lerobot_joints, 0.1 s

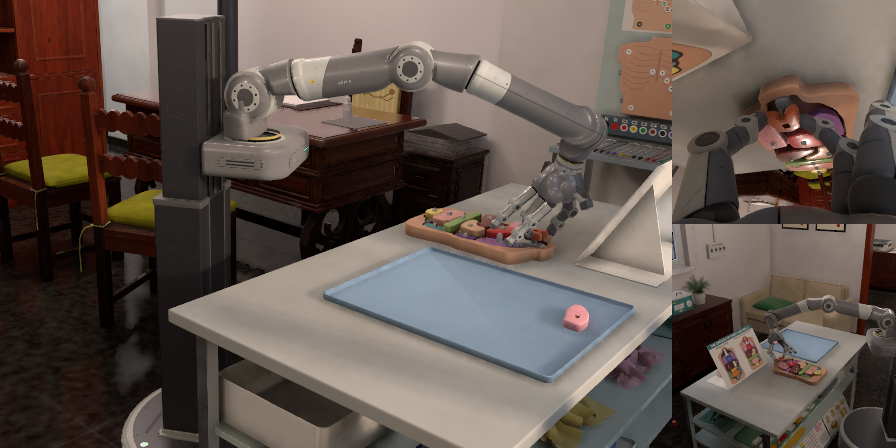R joints 4 71 2 41 -16 97 108, 762 31 889, -20 28 -94, -81 -58 0, 43, tips 0 -35 175, 30 115 166, 0 31 178, -30 118 163. Torso joints 784. Base. Camera 596 -1759 1450, -17 93 -31, 98 19 4
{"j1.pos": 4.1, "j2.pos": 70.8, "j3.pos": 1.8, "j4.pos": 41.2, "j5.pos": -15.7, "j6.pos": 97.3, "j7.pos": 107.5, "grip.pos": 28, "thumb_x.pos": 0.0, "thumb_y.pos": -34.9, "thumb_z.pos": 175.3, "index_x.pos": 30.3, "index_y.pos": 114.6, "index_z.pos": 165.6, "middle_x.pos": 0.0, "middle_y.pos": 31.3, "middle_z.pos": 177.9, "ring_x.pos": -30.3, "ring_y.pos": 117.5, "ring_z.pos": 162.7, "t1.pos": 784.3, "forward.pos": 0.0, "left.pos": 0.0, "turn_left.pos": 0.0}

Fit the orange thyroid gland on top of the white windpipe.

{"j1.pos": 4.1, "j2.pos": 71.4, "j3.pos": 1.8, "j4.pos": 41.1, "j5.pos": -15.4, "j6.pos": 96.7, "j7.pos": 107.7, "grip.pos": 19, "thumb_x.pos": 0.0, "thumb_y.pos": -21.7, "thumb_z.pos": 171.7, "index_x.pos": 30.3, "index_y.pos": 115.9, "index_z.pos": 164.9, "middle_x.pos": 0.0, "middle_y.pos": 11.1, "middle_z.pos": 172.4, "ring_x.pos": -30.3, "ring_y.pos": 117.6, "ring_z.pos": 162.6, "t1.pos": 784.3, "forward.pos": 0.0, "left.pos": 0.0, "turn_left.pos": 0.0}
